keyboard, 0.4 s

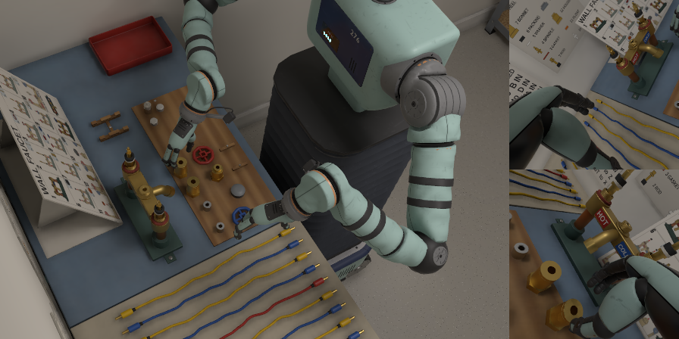R -52 1373 847, -1 100 0, -63 -1 -78, 43, tips 12 11 105, 20 67 105, 5 68 105. L 129 1213 583, 0 100 0, 98 0 17, 81, tips 13 10 103, 18 -89 104, 3 -90 105. Base. Camera 1458, 8 86 51, 100 -9 0

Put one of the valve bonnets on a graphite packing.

R> f3 w1 e1
